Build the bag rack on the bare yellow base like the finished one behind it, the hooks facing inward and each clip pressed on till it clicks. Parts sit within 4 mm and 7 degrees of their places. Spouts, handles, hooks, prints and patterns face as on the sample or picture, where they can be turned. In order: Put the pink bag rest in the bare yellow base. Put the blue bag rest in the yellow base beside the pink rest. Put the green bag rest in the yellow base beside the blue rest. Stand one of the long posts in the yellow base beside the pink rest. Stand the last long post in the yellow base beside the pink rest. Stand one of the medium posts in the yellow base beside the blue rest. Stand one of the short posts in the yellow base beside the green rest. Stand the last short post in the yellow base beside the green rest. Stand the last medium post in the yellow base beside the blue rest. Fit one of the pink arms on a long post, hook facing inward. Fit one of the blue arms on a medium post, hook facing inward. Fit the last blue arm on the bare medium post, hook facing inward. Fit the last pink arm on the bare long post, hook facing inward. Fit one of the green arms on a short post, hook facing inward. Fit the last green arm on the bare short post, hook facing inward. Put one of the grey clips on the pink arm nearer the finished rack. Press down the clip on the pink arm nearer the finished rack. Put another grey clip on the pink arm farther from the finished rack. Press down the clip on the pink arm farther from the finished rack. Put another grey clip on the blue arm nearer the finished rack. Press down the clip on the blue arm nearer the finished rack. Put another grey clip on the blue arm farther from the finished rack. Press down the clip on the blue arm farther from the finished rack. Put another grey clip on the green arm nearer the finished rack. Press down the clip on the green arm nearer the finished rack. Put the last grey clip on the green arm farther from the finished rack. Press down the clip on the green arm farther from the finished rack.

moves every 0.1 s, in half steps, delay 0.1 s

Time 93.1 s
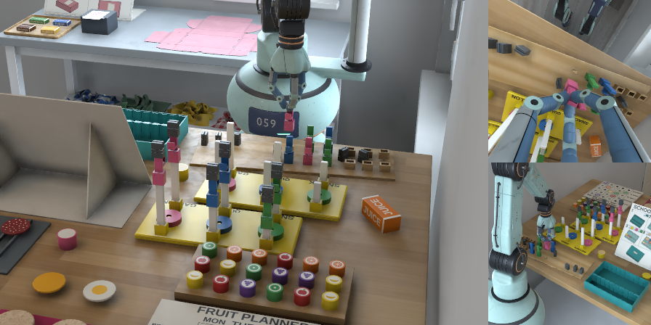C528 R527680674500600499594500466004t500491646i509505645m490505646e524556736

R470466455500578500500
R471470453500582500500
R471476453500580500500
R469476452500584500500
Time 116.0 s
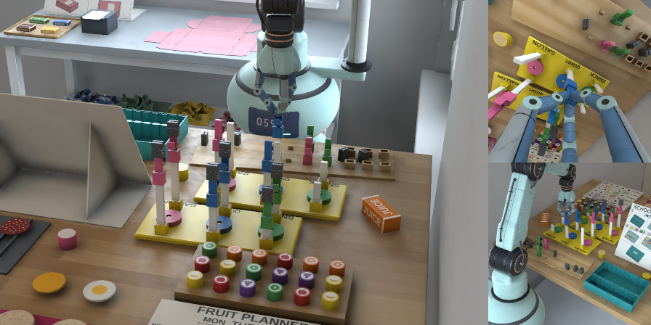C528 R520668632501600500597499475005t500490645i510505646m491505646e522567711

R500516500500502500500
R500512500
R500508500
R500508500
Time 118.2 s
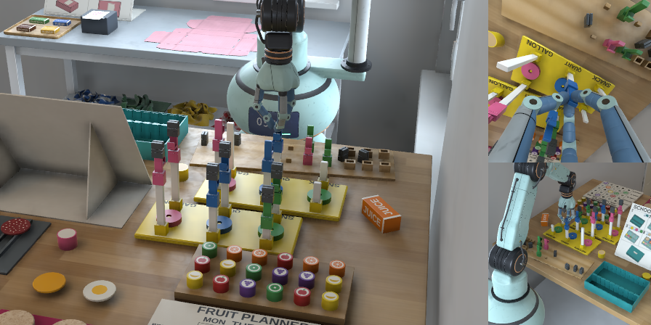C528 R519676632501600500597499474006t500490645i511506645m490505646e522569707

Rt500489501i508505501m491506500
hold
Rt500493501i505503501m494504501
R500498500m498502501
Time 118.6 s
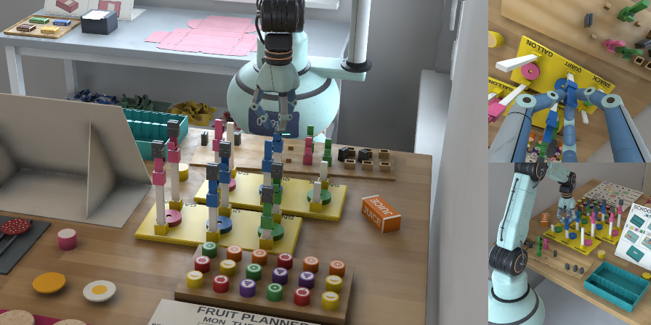C528 R520676632501600500597499474022t500481646i517509646m483509646e522569707

R500484500
R500470500i500501500
R504456505500498500500
R511450513
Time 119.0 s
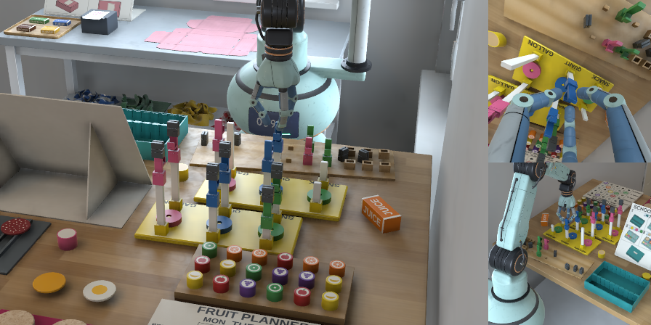C528 R519673632501600500597499474027t500478646i519510646m481511647e522568709

R528472537500494500500
R544506559500492500500
R551534567501492502500
R547548564503490501500
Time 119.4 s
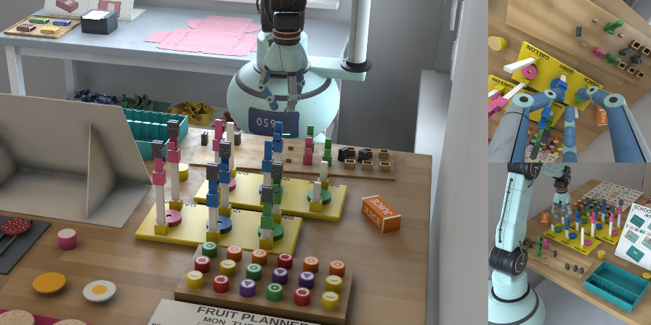C528 R525667640501600499598499478027t500478646i519511646m481511647e524563717

R547558562502490499500
R544560559500492500500
R536560551500492500500
R531558540502494499500
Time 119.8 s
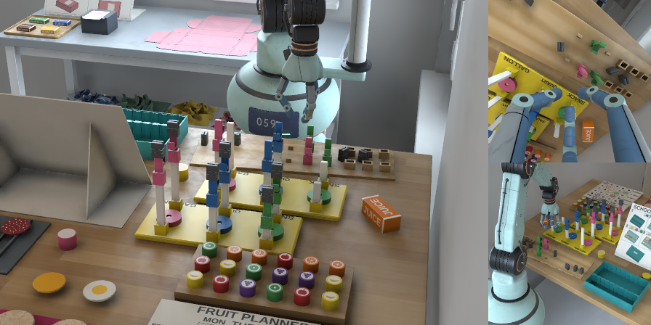C528 R536681655500600499599500486028t500478646i519511646m481511647e527561720

R519548525
R508534512
R501518504
hold
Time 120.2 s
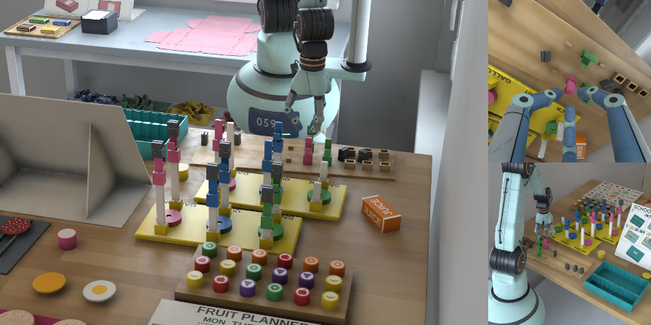C528 R540690660500600500599500487028t500478646i519511646m481511647e529563717

hold
hold
hold
R500514500
R500528500
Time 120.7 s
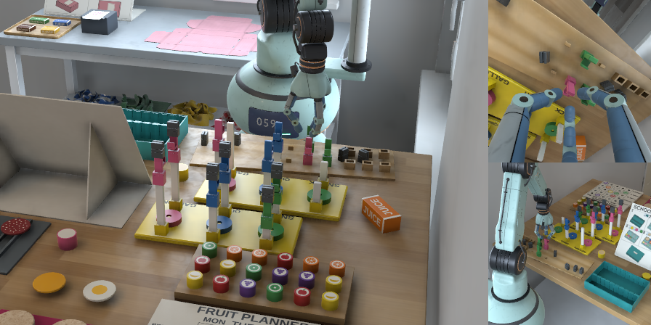C528 R540690660500600500599500487028t500478646i519511646m481511647e529563717

R500532500
R500526500
R500516500
hold
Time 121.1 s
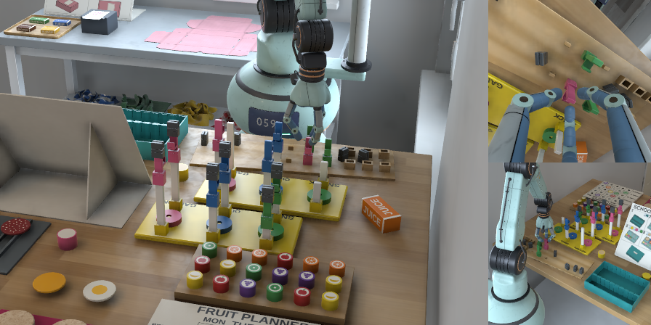C528 R540696660500600500599500487028t500478646i519511646m481511647e529565713

hold
hold
Rt500511500i490494500m510494500
Rt500502500i497498499m503498499
Rt500505498i492495496m508495496
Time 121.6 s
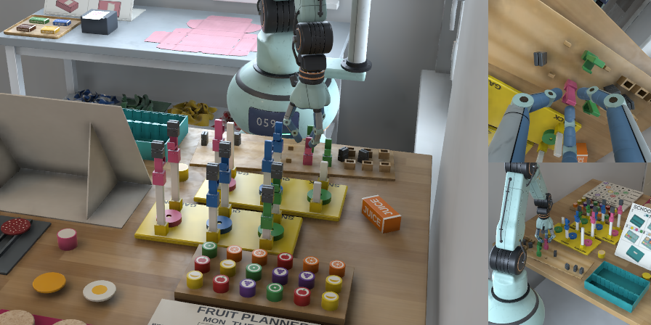C528 R540697660500600500599500487025t500480646i518511647m482510647e529566712

Rt500504500i496497500m505497500
Rt500503501i498499501m502499501
Rt500502501m501500502
hold
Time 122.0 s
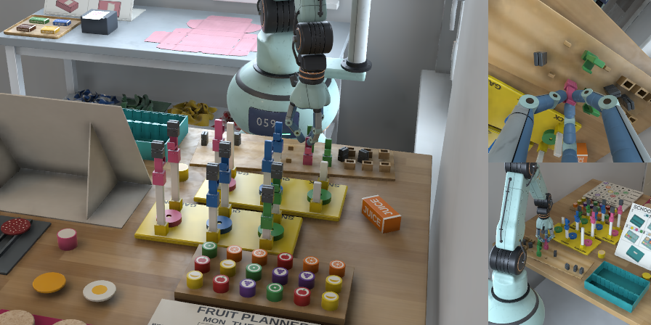C528 R540697660500600500599500487010t500487646i512506646m489506646e529566712

Rt500504498i495497497m506497497
Rt500508496i490494494m511494494
Rt500509495i487493492m513492492
Rm512493493
Ri488495494
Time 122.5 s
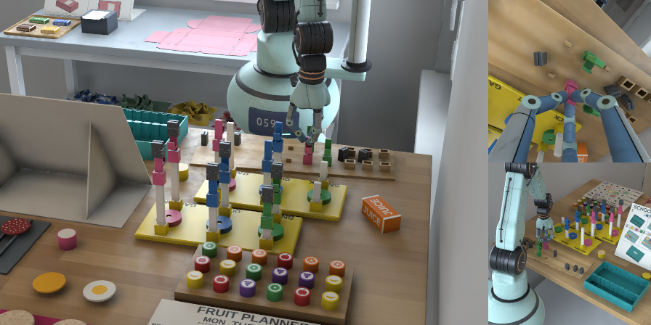C528 R540697660500600500599500487006t500489645i510505645m491505646e529566712

Ri489495494m511494493
hold
hold
R500484500
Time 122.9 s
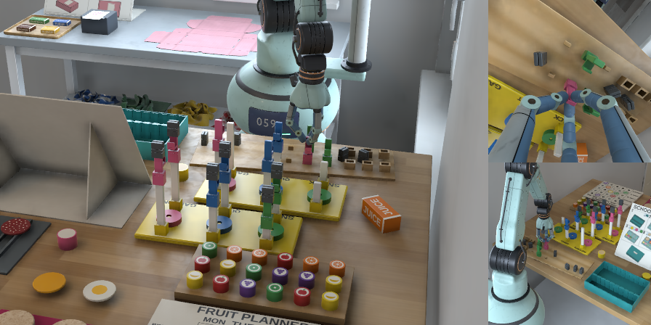C528 R540697660500600500599500487005t500489645i510505645m491505645e529566712

R497466499
R485452493
R468444486
R447438476500502500500
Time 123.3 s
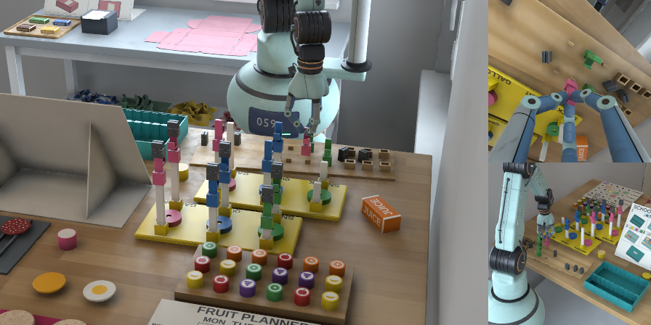C528 R536688658500600500599500487005t500489645i510505645m491505645e527562718

R432434468500506500500
R426436468500506500500
R423436467500506500500
R425436466500506500500
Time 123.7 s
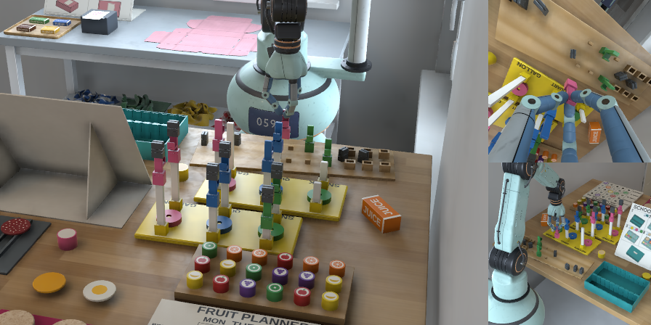C528 R523675652501600500599499484005t500489645i510505645m491505645e524561722

R424436465500506500500
R427438466500508500500
R425438466500508500500
R425444466
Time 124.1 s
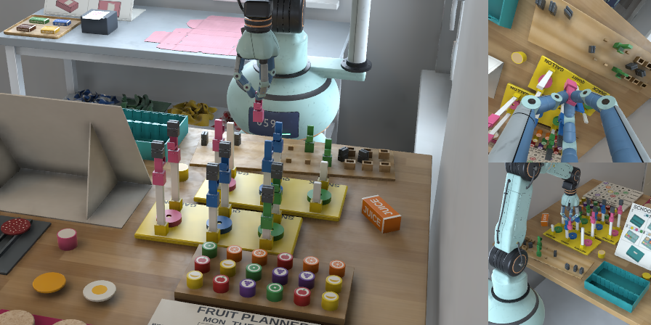C528 R506661645502600500598498478005t500489645i510505645m491505645e520561722

R432460468498504501500
R449484475
R472506486i488495494m512495494
R490510495
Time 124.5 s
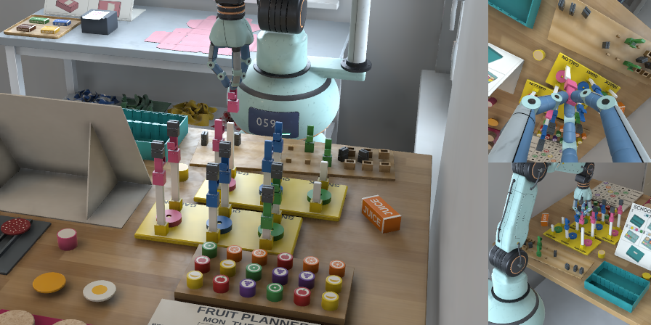C528 R494654639502600499597498476005t500489645i510505645m491505645e516563719

R497504499
hold
hold
R500510500
R500520500499502498500
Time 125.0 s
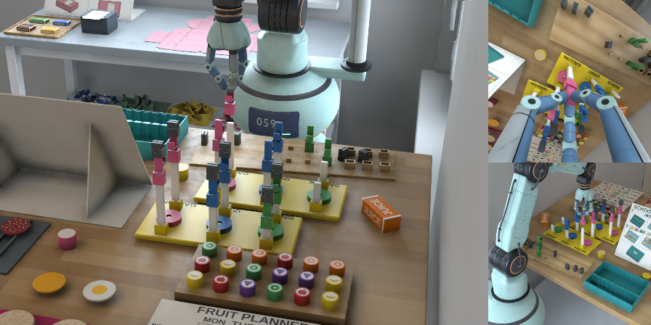C528 R493655638501600499597498476006t500489645i510505645m491505646e515563717

R500524500
R500522500
R500518500
R500512500
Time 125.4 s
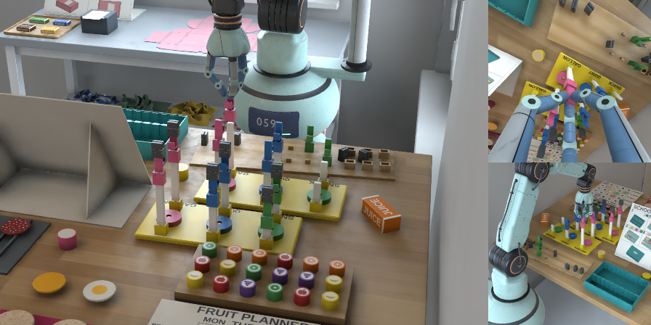C528 R493660638502600499597497475006t500489645i510505645m491505646e514564716

R501508502
R500506500
R500504500
hold
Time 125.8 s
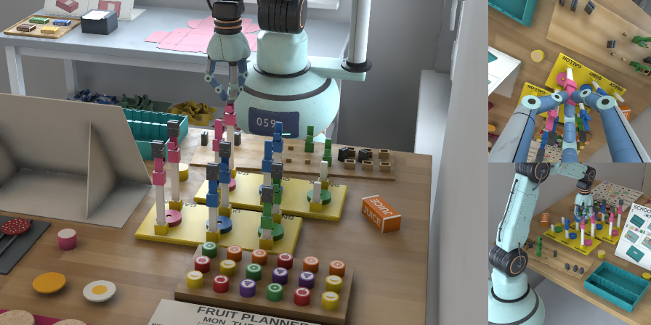C528 R493662638502600499597497475005t500489645i510505645m491505646e514564716

hold
R500510500
R500518500
R500520500502500499500
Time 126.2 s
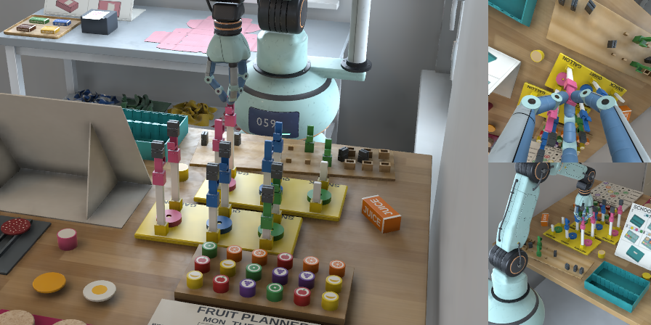C528 R493663638502600499597497475005t500489645i510505645m491505646e514564716

R500522500
R500522500t500506497i488496493m512495492
R500520500
R500514500
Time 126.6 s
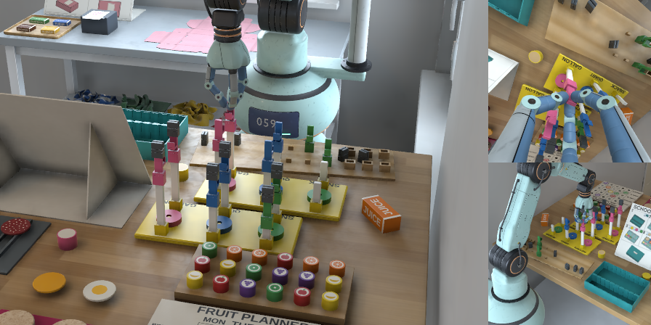C528 R493666638503600499597497475005t500489645i510505645m491505645e514565714

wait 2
R500504500t500503499i494498497m506497497
R500502500t500499500i499500500m501500500
R500502500t500498500i502501500m498501500
Rt500496500i503502500m497502500
R500502500t500492500i506504500m493504500
Rt500492501i508505501m491505501
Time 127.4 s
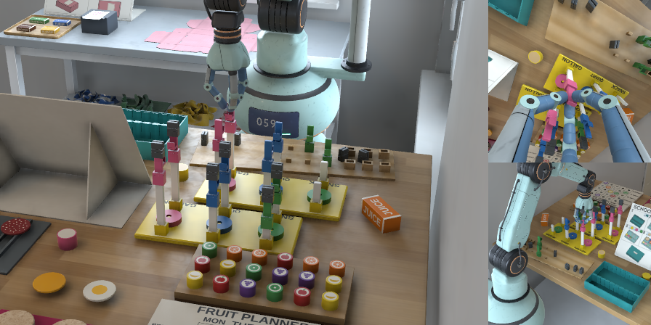C528 R493667638503600499597497475010t500487645i512506645m489506645e514566714

Ri506504501m494504501
R500496500t500497501i503502501
R500484500t500498501i501501501m499501501
R503468501
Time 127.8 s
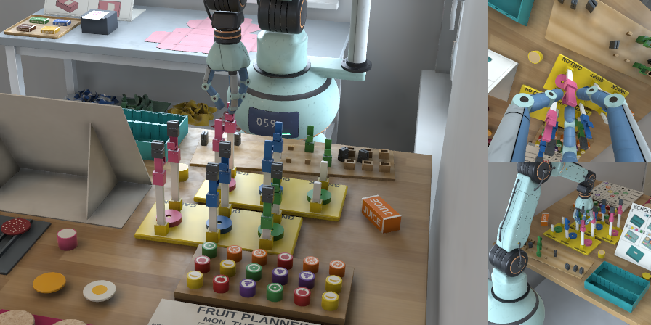C528 R493667638503600500597497475026t500480646i518511646m482511646e514566714

R510452505
R524444509
R555472517500498500500
R581506527500494500500
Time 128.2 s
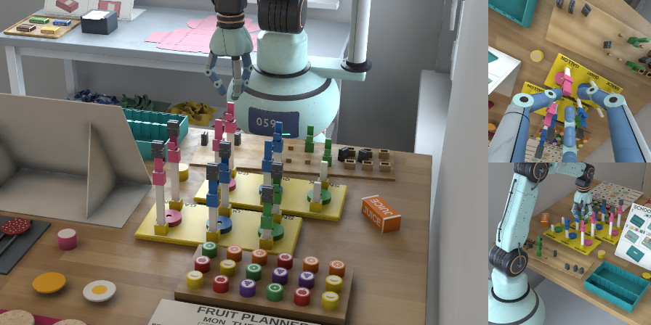C528 R495657639502600499597497475027t500479646i519511646m481511647e515563718

R591530530501494502500
R588544529501494502500
R586548528500494500500
R586550530502494499500
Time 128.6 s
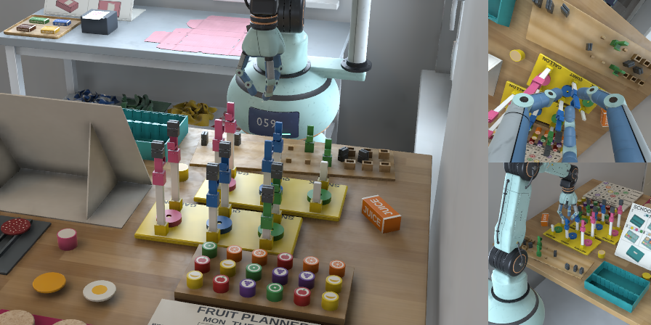C528 R514662646501600499598499479027t500479646i519511646m481511647e521560723

R586550530502494499500
R586550528500494500500
R586552528500494500500
R584554528500494500500
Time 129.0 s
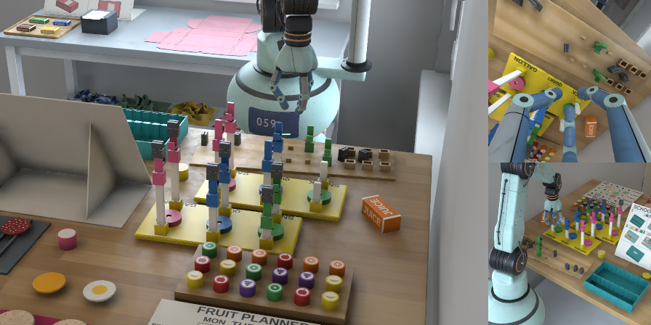C528 R535675653500600500599500484027t500479646i519511646m481511647e527561722

R574556525500496500500
R562556521500496500500
R541548514
R519536506
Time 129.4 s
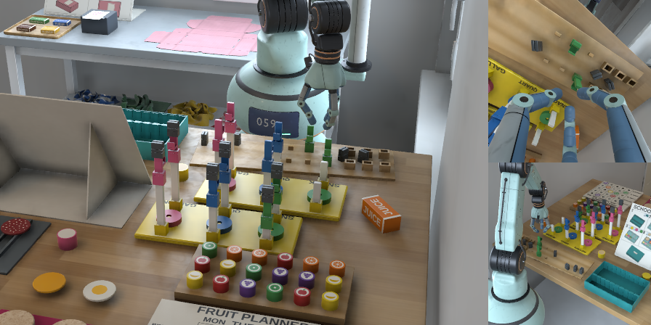C528 R549685657499600500599501487027t500479646i519511646m481511647e532563718

R507518502
hold
hold
R498500501
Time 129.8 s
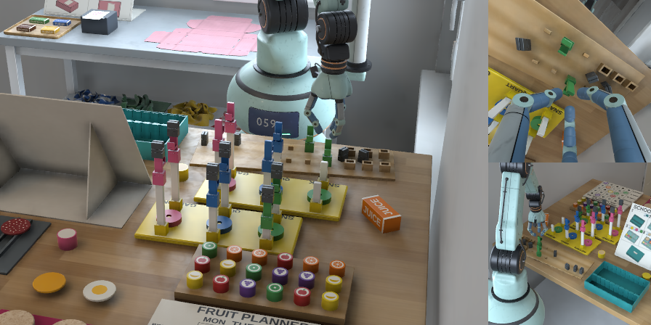C528 R552690658499600500599501488027t500479646i519511646m481511647e533564715

R498504501
R500514500
R500526500
R500532500
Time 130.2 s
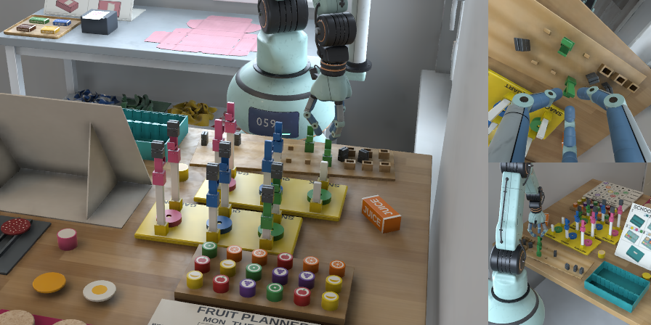C528 R552692658500600500599500488027t500479646i519511646m481511647e533565714

R500528500500498500500
R500516500
hold
hold
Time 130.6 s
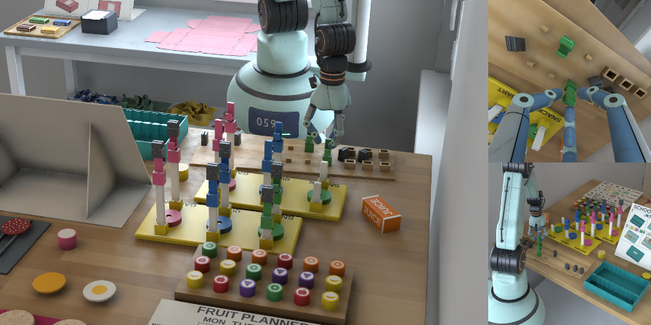C528 R552697658500600500599500489027t500479646i519511646m481511647e534567711

hold
Rt500511500i490494500m510494500
Rt500502499i497498498m504498498
Rt500503500i497498500m504498500
Rt500504500i496498500m505497500
